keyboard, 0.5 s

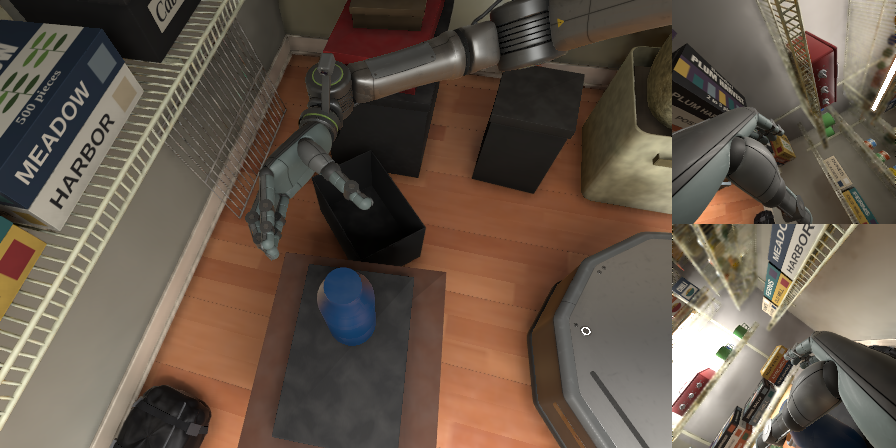R -75 473 255, 40 0 -92, -92 0 -40, 114, tips 18 -13 147, 25 124 148, 5 125 149, -15 125 145, -33 123 122. L 390 438 -356, -88 -12 46, 46 -1 89, 114, tips 18 13 147, 25 -124 148, 5 -125 149, -15 -125 145, -33 -123 122. Camera 1138, -9 88 46, 99 10 0

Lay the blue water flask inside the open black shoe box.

R> f44 L> f44
